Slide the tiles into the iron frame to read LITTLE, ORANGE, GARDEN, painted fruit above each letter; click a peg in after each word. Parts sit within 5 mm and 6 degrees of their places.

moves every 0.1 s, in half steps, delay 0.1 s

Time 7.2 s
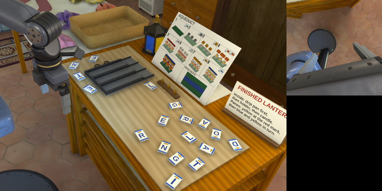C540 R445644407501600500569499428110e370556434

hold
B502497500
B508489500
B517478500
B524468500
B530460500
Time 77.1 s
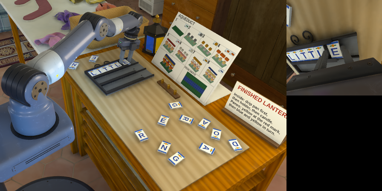C540 R488713571483598486577522560041e458633508

R487500487
R491498489
R494498494
R498498496
hold
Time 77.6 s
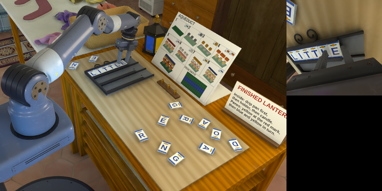C540 R485713569482598487577522560041e457627507

hold
hold
R500488500502500496500
R504474498507500490500
R512460493511500487500
R525456484513500485489
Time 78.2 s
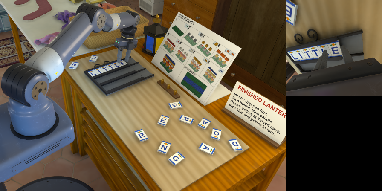C540 R485711569486598489577518561041e456622506

R548464469513500483500
R567476454513500485500
R580488443509500491500
R580496439504500494500
R578498439
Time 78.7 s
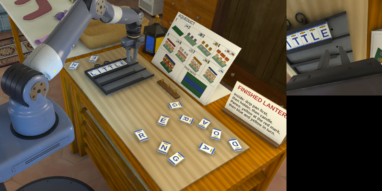C540 R500703560499600499579501562030e459606497

R578498439
R578498441
R578498439
R576500441
R570502444
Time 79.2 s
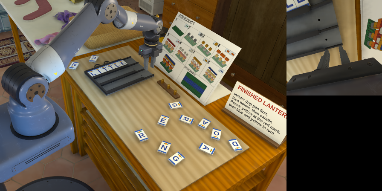C540 R522703543500600500579500562030e470605488

R559506456
R542508467
R527512478500500500500
R515510487
R506508494
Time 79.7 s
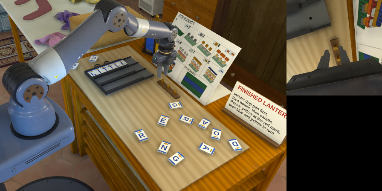C540 R536705533500600500579500562030e478609483

hold
R498500498
hold
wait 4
R498500500
hold
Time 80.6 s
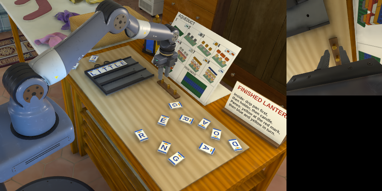C540 R537706532500600500579500562030e479610483

hold
hold
R500508500
R500518502
R498522502
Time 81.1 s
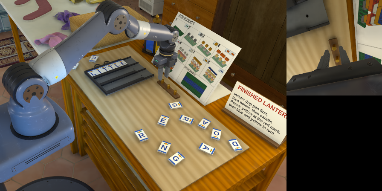C540 R537708532500600500579500562030e479611483

R498518500500500500496
R498512498
R500506498
hold
hold
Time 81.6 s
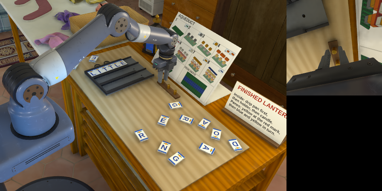C540 R537712533500600500579500562026e480614484

R500498498500500500474
hold
hold
hold
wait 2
R498484500
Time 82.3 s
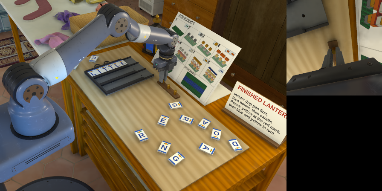C540 R537712533500600500579500562012e480614484

R498468500
R492454503
R481452513
R462458532
R441470548
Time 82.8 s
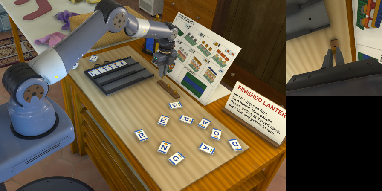C540 R535704534500600500579500562011e477609484

R430484560
R426494563
R424498563
R424498563
R426498561
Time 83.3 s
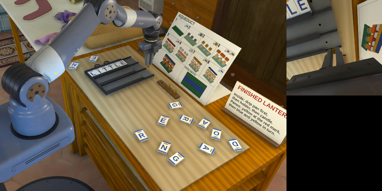C540 R517700551500600500579500562011e467606492

R426500563
R428500562
R432504556
R445510547
R460514534
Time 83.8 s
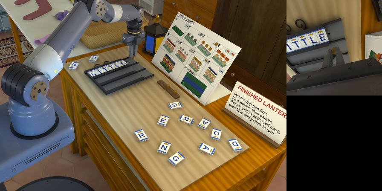C540 R497700568500600500579501562011e457609501

R477516519500502500500
R488514507
R494510500
R500504498
hold
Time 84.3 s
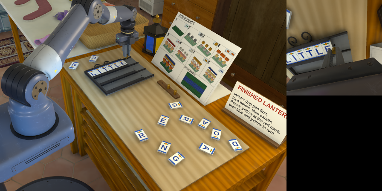C540 R490705574500600500579501561011e454614504

hold
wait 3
R500496496
hold
hold
hold
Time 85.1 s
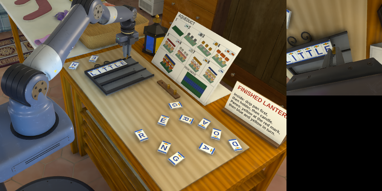C540 R491705573500600500579500561011e454614504

R500512496
R500522496
R502522498
R500516498
R500512496
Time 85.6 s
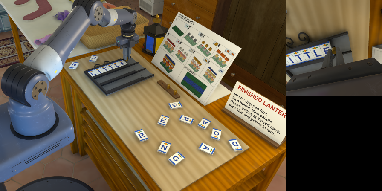C540 R491709573500600500579501561011e455616505

R500508498
R500508498
R498510496
R498516496
R498520494500500500500
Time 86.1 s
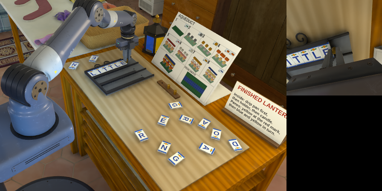C540 R491711573500600500579500561011e455617505

R498526494
R499530492
R499530492
hold
hold
R499534492
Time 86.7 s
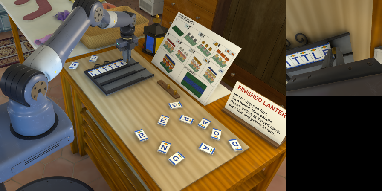C540 R491712573500600501579499561011e455617505

R497538492
hold
hold
R499524492
R498516494
R500506494
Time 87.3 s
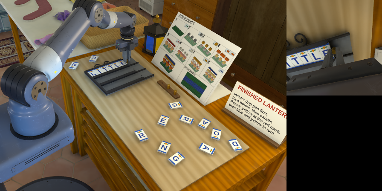C540 R491712573500600501579499561011e455617506

R500498496
R500496496
hold
hold
R500496496500500500512
hold
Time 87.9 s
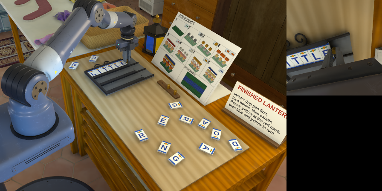C540 R491712573500600500579500561011e455617505

hold
hold
R500492498
R500482498
R507470490500502500500
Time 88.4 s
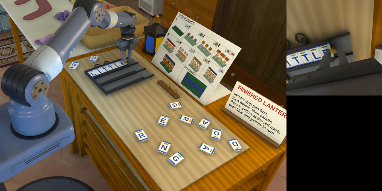C540 R491712573500600500579500561023e455617505

R518464475500506500500
R535468454500512500528
R552480435500516500500
R565492420500520500500
R567496416500520500500
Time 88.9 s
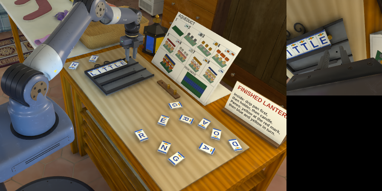C540 R498704564500600500584500554036e458609500

R565498418500520500500
R567498416500520500500
R565498416500520500500
R567498416500520500500
R567500418500520498500
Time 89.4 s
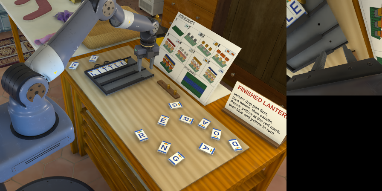C540 R517704541500600500593500537051e468602488

R567500416500520498500
R565498416498520500500
R565498418498518500500
R567500418500520500500
R567500416500520500500
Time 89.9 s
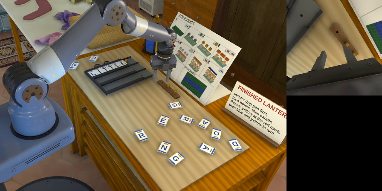C540 R535704519500600500598500519051e478600476

R565498418500518500500
R567498418500520498500
R565498418500520500500
R565500418500520500500
R565500420498520498500
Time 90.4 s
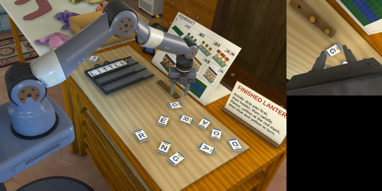C540 R554704496499600500600501500051e488604464

R567500418498520500500
R565498420500520500500
R565498418500520498500
R559498428500518498500
R548500441500520500500
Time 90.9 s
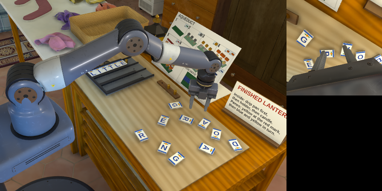C540 R573704473500600500598500481051e497614452

R537500454500518500500
R524498469500514500500
R513498481500508500500
R505498490498504498500
hold
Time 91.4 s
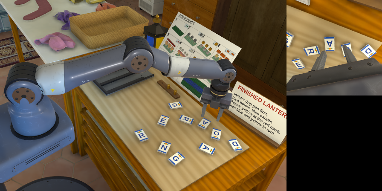C540 R582704462499600501594501467051e502625446

hold
R500498500
hold
hold
B499496500
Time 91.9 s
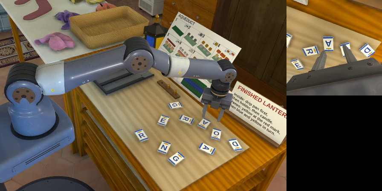C540 R583704462500600500594500466051e502625446

B495485500
B492472500
B491467500
R500500496 B493475500
hold
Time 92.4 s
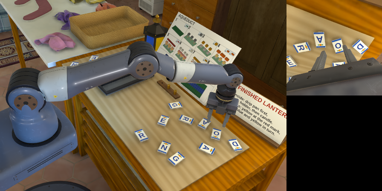C540 R588704452500600500594500466051e507624437

R494496506500500500500
R496496506
hold
hold
R498498498
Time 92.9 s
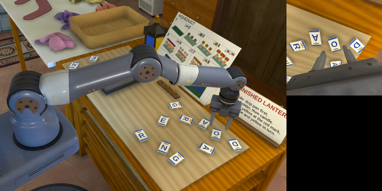C540 R589704451500600500594500466051e508625435

hold
hold
R498508502500498500500
R498516502
R498524502500498500500
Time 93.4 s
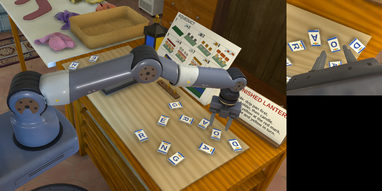C540 R589706451500600500594500467051e508626435

R498530500
R498532500
R498528500
R498524500
R498520500500500500489
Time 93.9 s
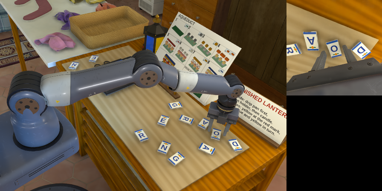C540 R589714451500600500595500468051e509630435

R498512500
R498506498
hold
hold
R498498500500500498460
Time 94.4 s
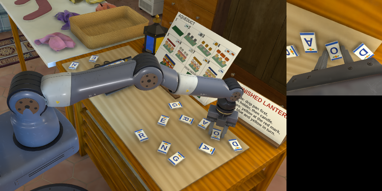C540 R589717451500600500595500468040e510633435

hold
hold
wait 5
R498498502
hold
hold
